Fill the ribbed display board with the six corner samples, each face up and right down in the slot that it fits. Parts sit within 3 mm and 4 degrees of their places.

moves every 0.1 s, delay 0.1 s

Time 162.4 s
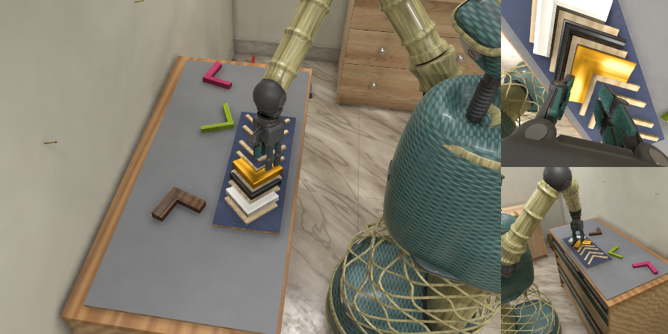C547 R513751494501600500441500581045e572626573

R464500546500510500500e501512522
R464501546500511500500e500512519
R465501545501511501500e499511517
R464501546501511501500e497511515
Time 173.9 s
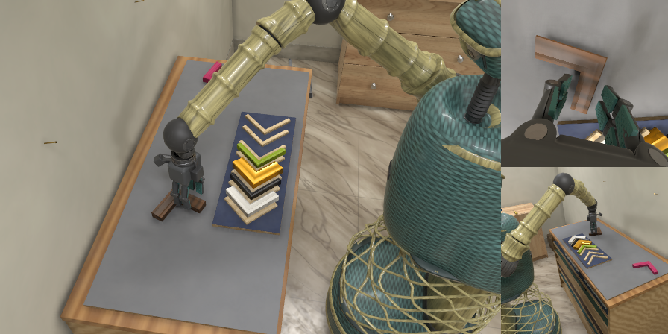C547 R457760465500600500548500588054e543643525

R500509500
hold
hold
hold
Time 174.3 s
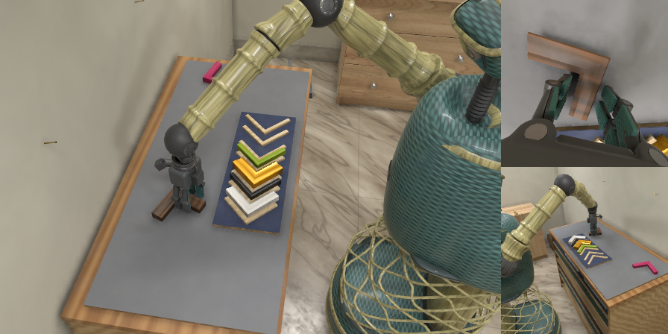C547 R457763465500600500548500588054e541645524

hold
R500500500500500500460
R500500500500500500460
R500500499500500500460
R500500500500500500464
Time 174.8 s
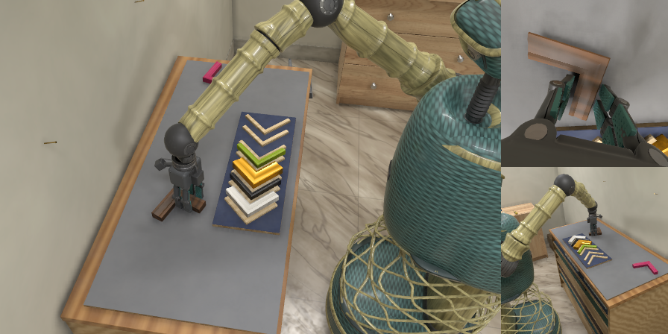C547 R457763465500600500548500588036e541645524

R500499500
R500491500
R501481500500499500500
R504469505500492500500
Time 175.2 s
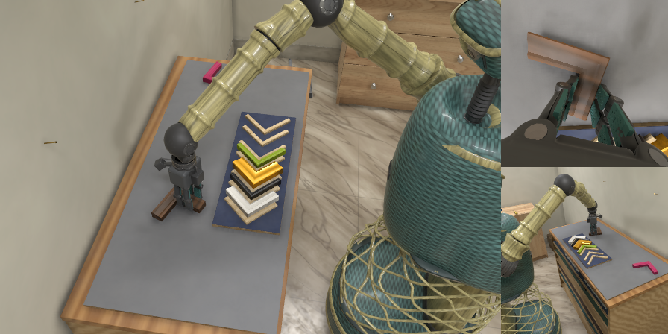C547 R457762465500600500548500588033e542644524

R508464510500485500500e512485523
R512472516500477500500e510489532
R515485520500470500500e508494536
R516495522500467500500e506498538
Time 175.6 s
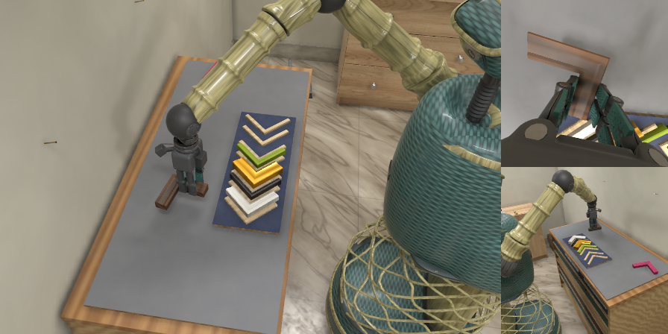C547 R459750468500600500533500594033e546638533

R517498523501467500500e505501538
R518499523501468500500
R518500523500468500500
R517499523500467499500
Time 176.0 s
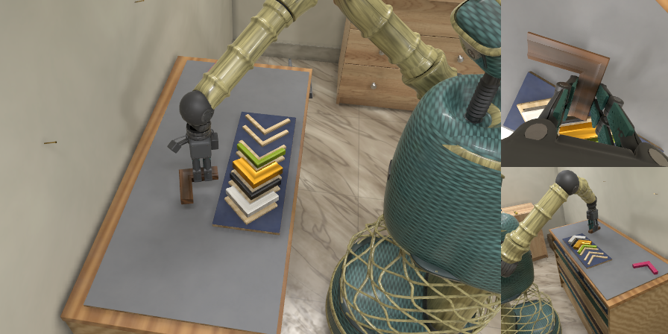C547 R466748477499600500485500599033e549638549

R517500524501467499500e506508539
R517500523501467500500e507509539
R518500524500467500500e509509537
R518499523500468500500e510509536
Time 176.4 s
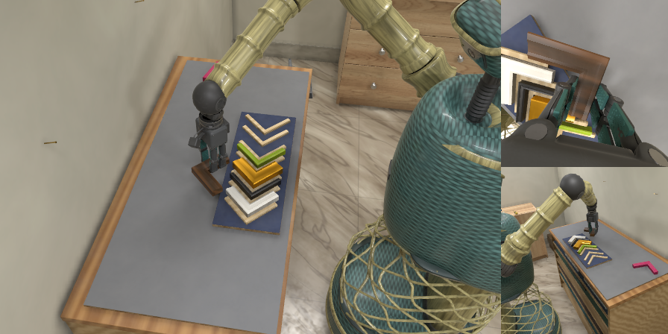C547 R475748489500600500434500575033e552641566

R517500523500468500500e510511535
R517500523501467500500e510512534
R517500524501467499500
R518499523500467500500
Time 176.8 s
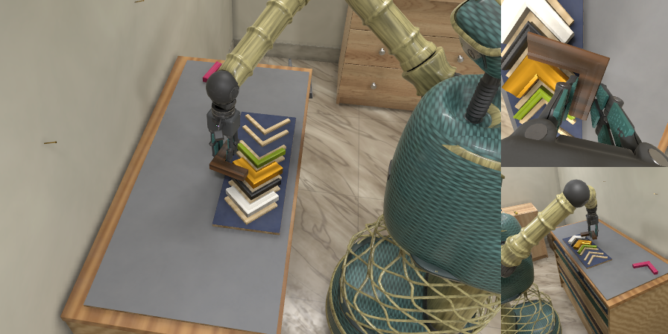C547 R482748499499600500406499535033e557645582

R518500523500467500500
R517500523501467500500e513514532
R517500523501467500500e513516532
R518501524500467499500e515516531
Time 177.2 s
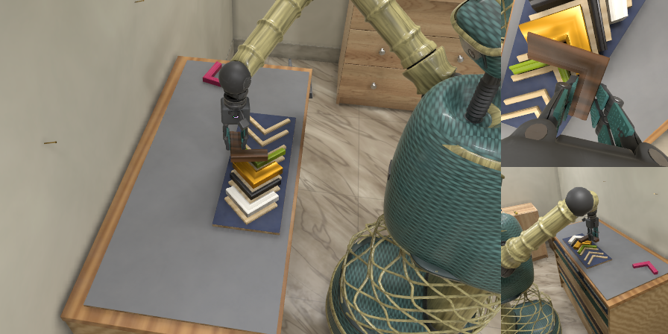C547 R489748508499600500400499492033e563650596

R518501524500469499500e517515530
R519507525501477500500e517514528
R518514524500486500500
R512516516500494499500
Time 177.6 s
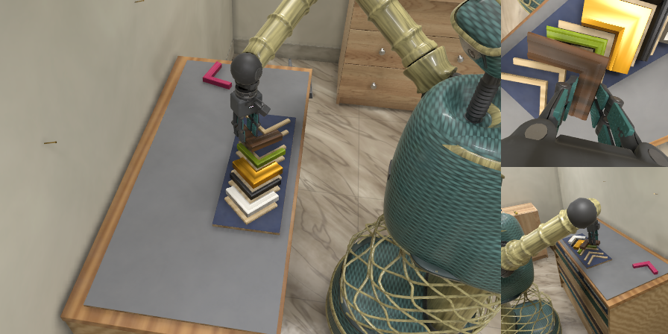C547 R498749520499600500416499445033e570657609

R505514506
R501509500501500500500
R500503499
R500500500
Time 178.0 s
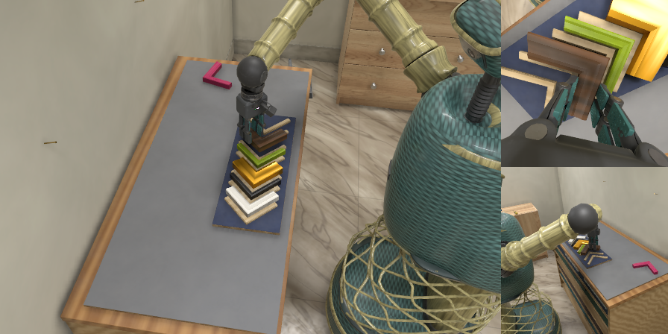C547 R501755524500600500420500440033e572660613

hold
hold
hold
R500500499
R500502499500500499500
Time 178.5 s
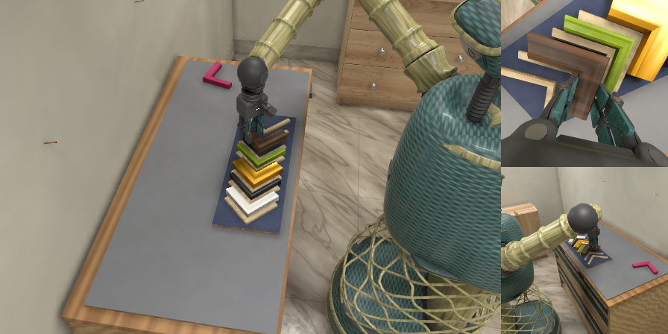C547 R501755524500600500420500440033e572660613

R501503498
R501503498
R501504498
R500505499500500499500
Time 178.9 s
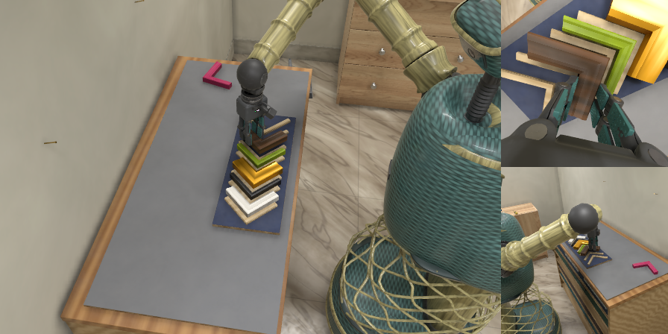C547 R501756524500600500420501441033e571660613

R500506500
R500506500
R501505499
R500505499
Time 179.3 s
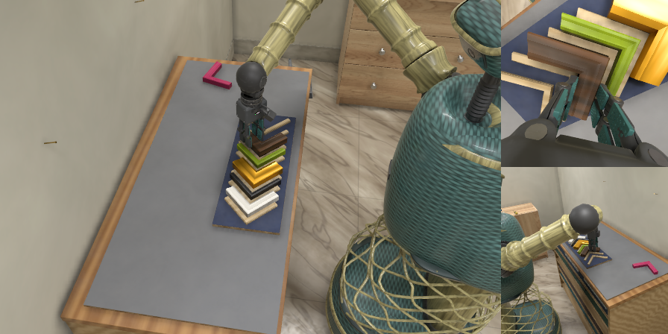C547 R501759524501600500420501441033e570661612

R500504500
R500502500
R500502500
hold
hold
R500500500
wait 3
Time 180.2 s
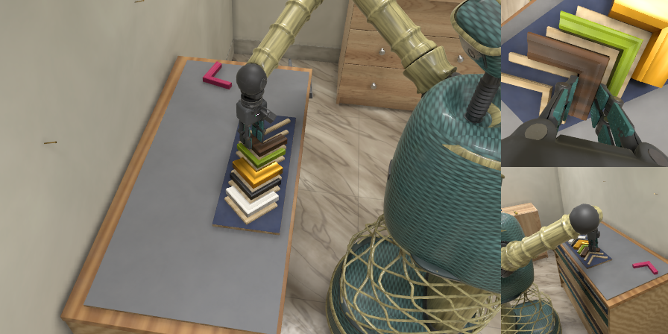C547 R501760524501600500420501440033e570661612

R500500500500500500510
R500500500500500500505
hold
hold
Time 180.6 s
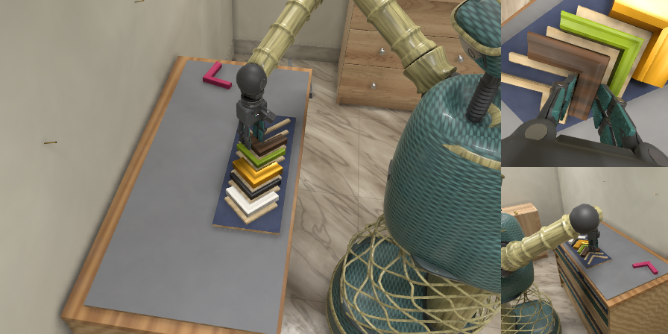C547 R501760524501600500420501441038e570661612

hold
R500497499
R500494499
R500488500
R500483501
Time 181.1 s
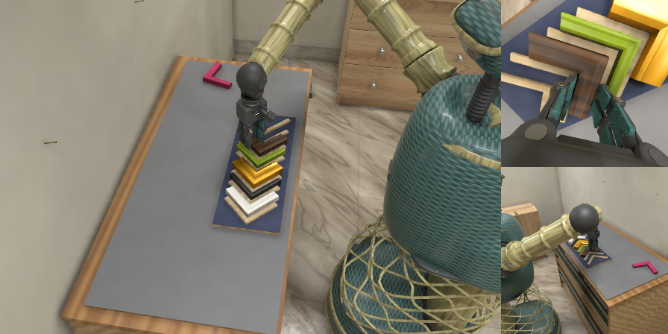C547 R501759524501600500420501440038e570660612

R498478506500502500500
R495476514500504500500e512495507
R488484530500510500500e515501513
R482494546500515500500e517505517
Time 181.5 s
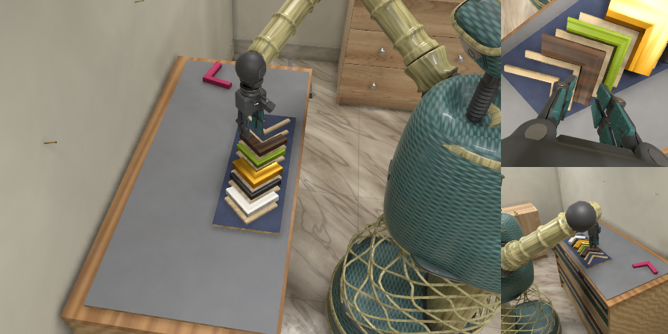C547 R500750527501600500418501443038e574657613

R480499553500517500500e517507517
R480500553501517500500e515507515
R480500552501518500500e513507513
R479500553501518501500e512507512
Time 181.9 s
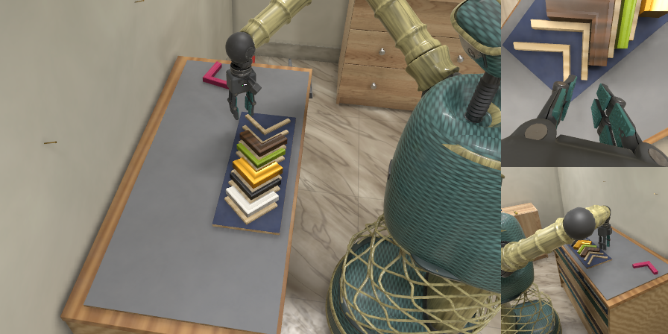C547 R493749545501600500408501461038e581660621

R479501553501518501500e510507511
R480501553501517501500e507507509
R479501553501517500500e505506507
R479500553500518500500e503507505
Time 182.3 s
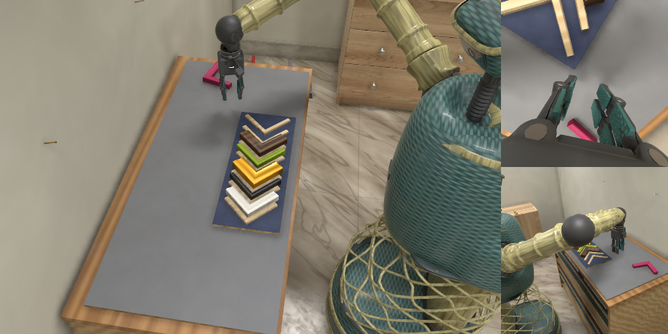C547 R483749571501600500401501490038e585664626

R480501552501518501500e501507504
R480501552501517501500e499507503
R480500552501517501500e496507502
R480501551501517501500e494508501
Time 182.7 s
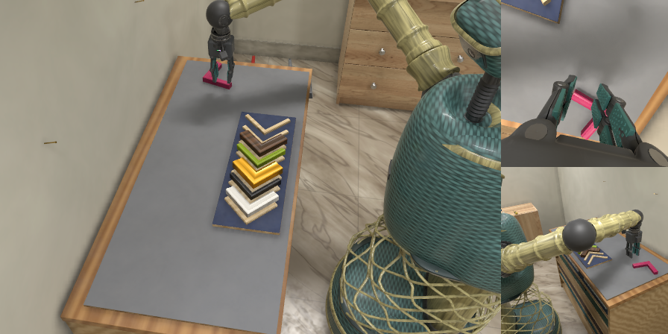C547 R474749594501600499401501516038e586667628

R481500547501515501500e493506499
R484500541501513500500e492507498
R488500529501508500500
R492500518
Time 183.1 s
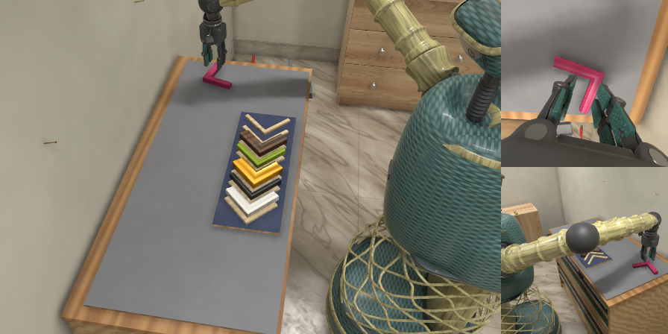C547 R466750614501600499408501539038e583671628

R496500508
hold
R500501499
hold
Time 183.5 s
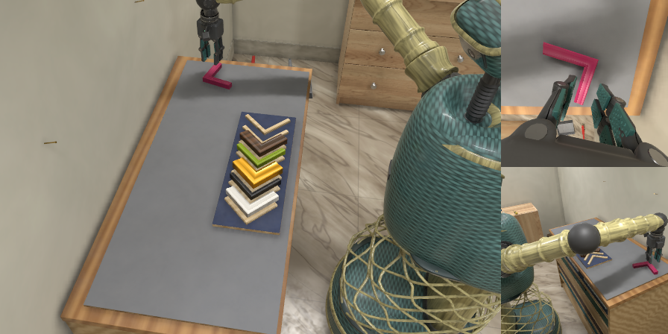C547 R464750620500600500409500541038e582672627

R500500499
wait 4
R500499499
hold
R500499499
hold
hold
R499504499500501500505
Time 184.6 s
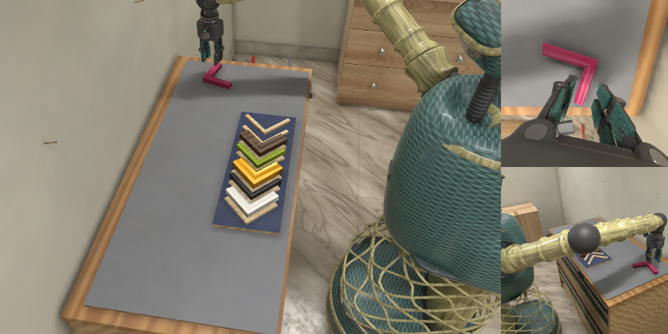C547 R464750619500600500409500541038e582672627

R499509499
R499516499500500500500
R500519499
R500519499
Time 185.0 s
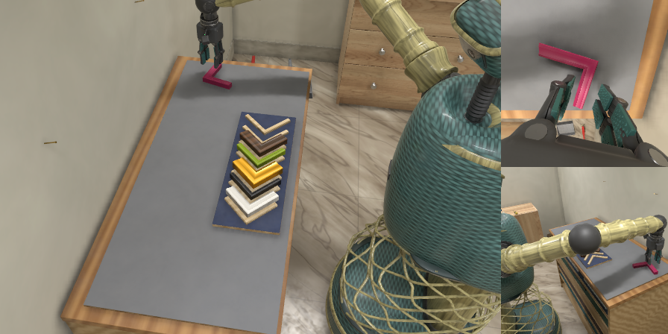C547 R463754619500600500409500541043e581673627

R500518499
R500514499e499508503
R500509499
hold
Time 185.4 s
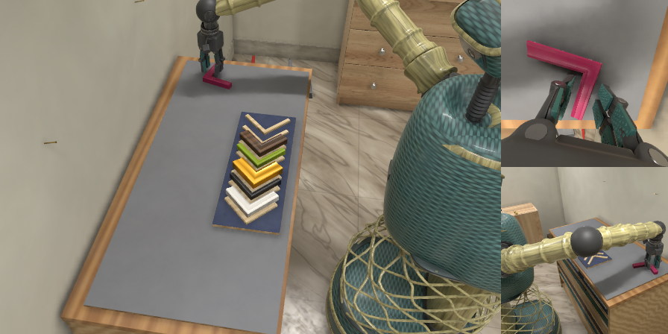C547 R463762619500600500409500541043e580676628

R500500499
hold
hold
R500500499500500500460
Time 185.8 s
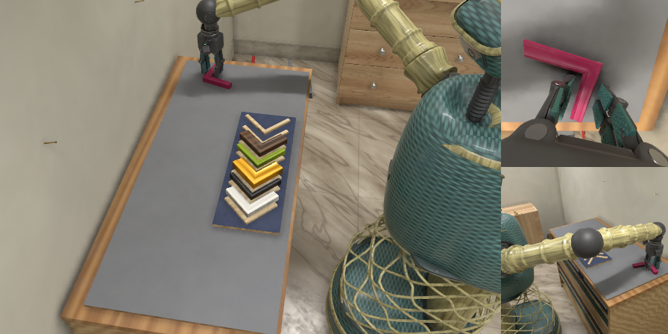C547 R463763619500600500409500541043e579677628

R500499499500500500460
R500499499500500500460
R500499500500500500473
R500498500
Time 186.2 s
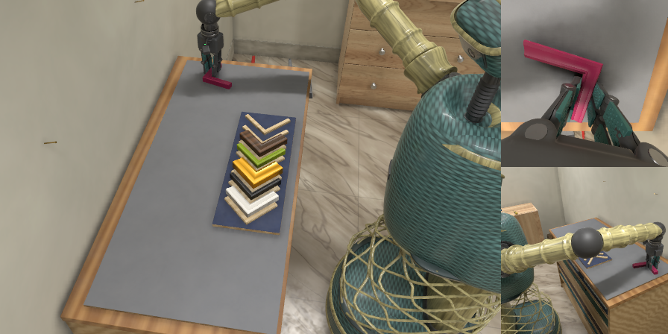C547 R463763619500600500409500541022e579677628

R501490499
R501480498500499500500
R504467492500496500500
R509461482500492500500e511484500
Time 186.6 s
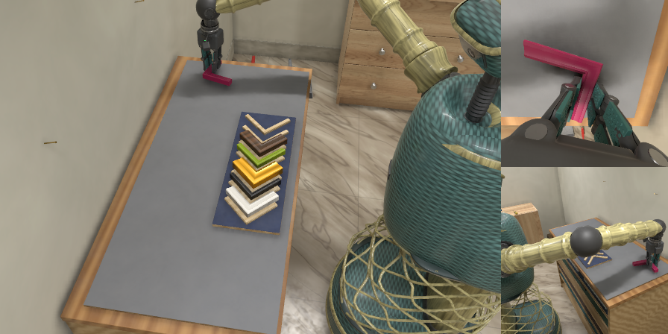C547 R464757618500600500408500540022e580675628

R516471466500486500500e515486502
R523486454500481500500e515489503
R526496447500479499500e513491503
R527499445500479499500e510493502
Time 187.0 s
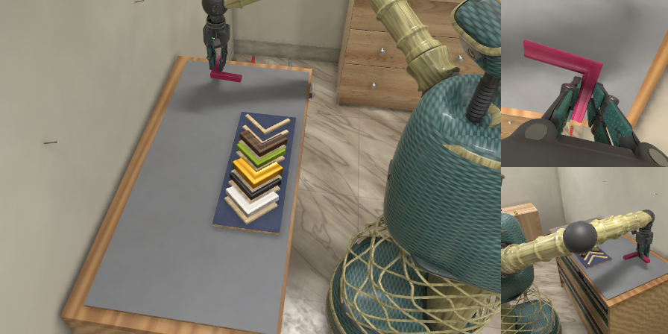C547 R470748606499600500402499522022e586668628

R527500445500479499500e507494501
R527501446499478499500e505495500
R527500446499478499500e503494498
R527500445499479500500e500495497
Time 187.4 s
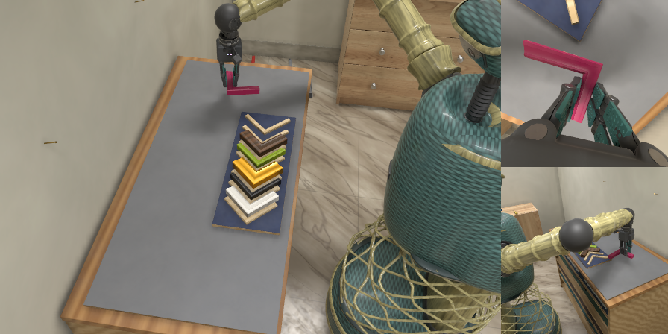C547 R483747580500600501401500486022e590665629

R527500444499479500500e497495495
R526500445499478499500e494494493
R527501446500478499500e491494492
R526501447500480499500e489494491
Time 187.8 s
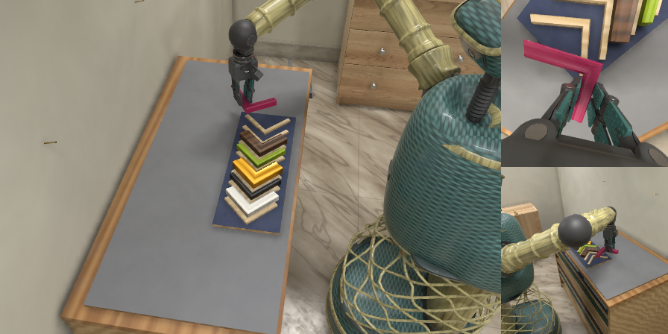C547 R494747559499600500409500459022e589662627

R522508454499486499500
R516514465499493500500
R510517480499497500500
R504515491
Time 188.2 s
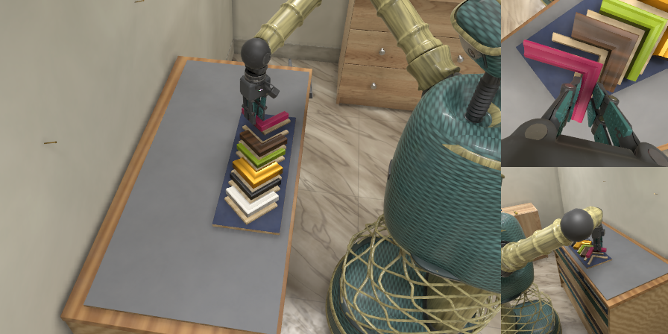C547 R504751539499600501420500440022e584660622

R501510498
R500505500
hold
hold
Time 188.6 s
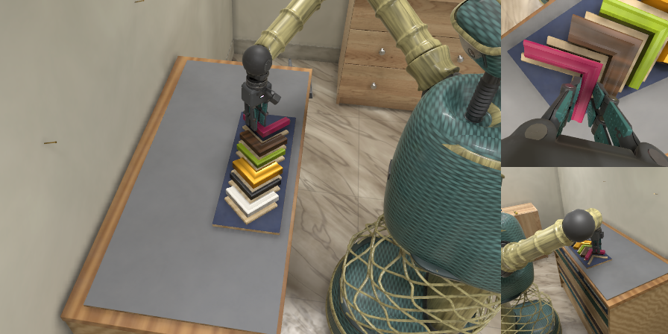C547 R504755538500600500420500440022e582661622

hold
R500501500
R500504500
R500505500
R500505500
R501505500e499506503
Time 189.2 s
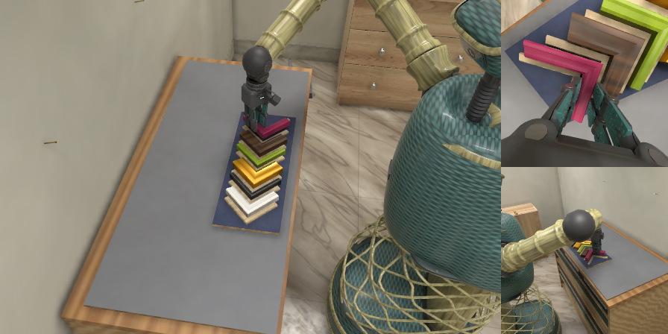C547 R504756538500600500420500440022e582661622

R501506500e498506502
R500506500
R500505499
R500504499
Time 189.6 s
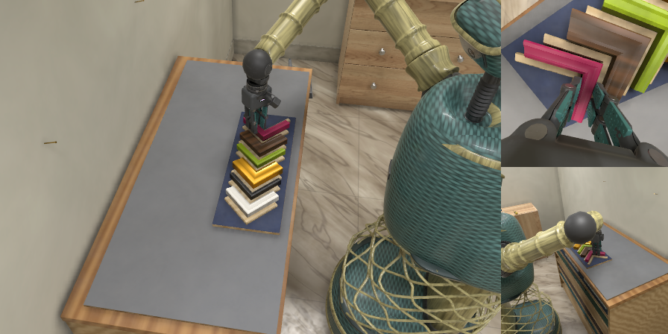C547 R504759538500600500420500440022e581663622

R500503500
hold
hold
R500501500500500500510
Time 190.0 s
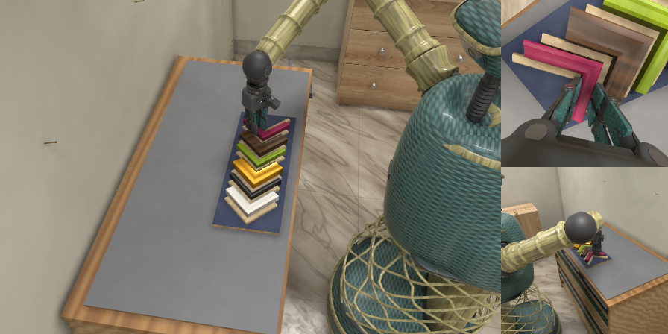C547 R504760538500600500420500440022e581663622

R500501500500500500505
hold
hold
R500497499
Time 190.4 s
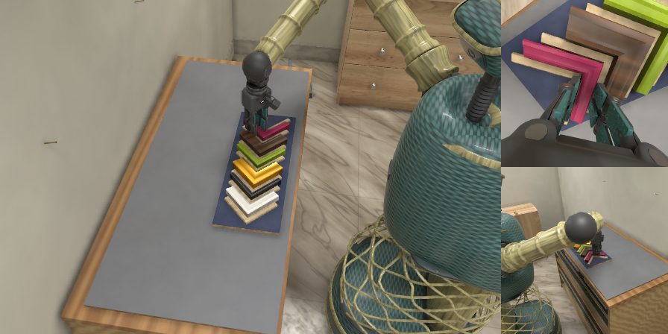C547 R504760538500600500420500440027e581663622

R500494500
R500490500
R500485500
R501481499
